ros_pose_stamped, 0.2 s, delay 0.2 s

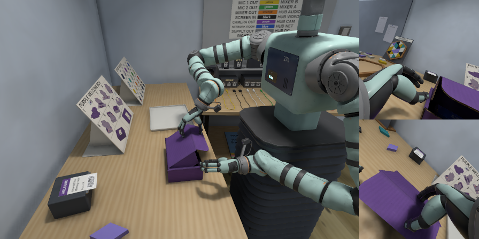R 397 -24 136, -8 8 -99, 100 1 -8, 57, tips 12 4 104, 18 74 105, 3 74 105. L 372 126 103, 78 -56 -28, -63 -72 -28, 21, tips 12 -23 105, 17 -57 105, 3 -56 105. Base. Camera 509 669 590, -8 -87 -48, -99 10 -2
right_pose: {position: {x: 0.3972, y: -0.0237, z: 0.1362}, orientation: {x: -0.704, y: -0.708, z: -0.001, w: 0.056}}
right_gripper: {position: 0.0574}
right_thumb: {thumb_x: 0.0125, thumb_y: 0.0039, thumb_z: 0.1044}
right_index: {index_x: 0.0180, index_y: 0.0743, index_z: 0.1051}
right_middle: {middle_x: 0.0030, middle_y: 0.0736, middle_z: 0.1050}
left_pose: {position: {x: 0.3719, y: 0.1260, z: 0.1025}, orientation: {x: 0.717, y: -0.359, z: 0.590, w: 0.099}}
left_gripper: {position: 0.0213}
left_thumb: {thumb_x: 0.0123, thumb_y: -0.0225, thumb_z: 0.1045}
left_index: {index_x: 0.0173, index_y: -0.0568, index_z: 0.1048}
left_middle: {middle_x: 0.0032, middle_y: -0.0562, middle_z: 0.1049}
base: {forward: 0.0000, left: 0.0000, turn_left: 0.000}

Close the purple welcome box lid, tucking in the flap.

right_pose: {position: {x: 0.3967, y: -0.0236, z: 0.1355}, orientation: {x: -0.704, y: -0.708, z: 0.000, w: 0.058}}
right_gripper: {position: 0.0556}
right_thumb: {thumb_x: 0.0123, thumb_y: 0.0046, thumb_z: 0.1044}
right_index: {index_x: 0.0181, index_y: 0.0742, index_z: 0.1047}
right_middle: {middle_x: 0.0030, middle_y: 0.0717, middle_z: 0.1056}
left_pose: {position: {x: 0.3749, y: 0.1435, z: 0.1143}, orientation: {x: 0.603, y: -0.586, z: 0.525, w: 0.132}}
left_gripper: {position: 0.0215}
left_thumb: {thumb_x: 0.0123, thumb_y: -0.0220, thumb_z: 0.1045}
left_index: {index_x: 0.0172, index_y: -0.0572, index_z: 0.1048}
left_middle: {middle_x: 0.0031, middle_y: -0.0562, middle_z: 0.1049}
base: {forward: 0.0001, left: 0.0000, turn_left: 0.000}
